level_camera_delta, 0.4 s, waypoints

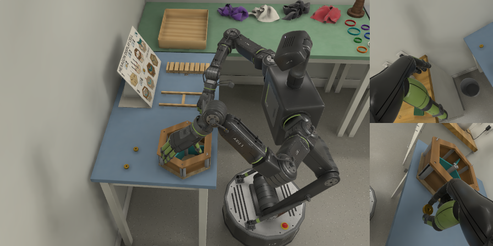R 82 1276 1186, 0 100 0, -36 0 -93, 11, tips 15 28 124, 15 63 125, 6 44 70, -10 40 62, -21 39 57. L -36 920 687, 1 100 0, 100 -1 9, 96, tips 15 12 123, 21 -106 124, 4 -106 125, -13 -107 122, -28 -104 102. Base. Camera 2207, -2 75 67, 100 3 0

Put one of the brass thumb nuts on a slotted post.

R466415481500508500489t501516496i502486495m500500496r500500496l500500497 L500500500500500500500 B500500500
